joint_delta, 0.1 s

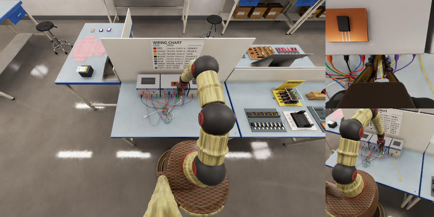R joints -1 43 34 73 0 21 -1, 698 17 101, 14 0 -99, 3 -100 0, 11. Torso joints 415. Base. Head 0 63. Camera 44 191 1086, 45 0 -90, 0 -100 0

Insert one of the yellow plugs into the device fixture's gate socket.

R499499500501499500502515 B500500500
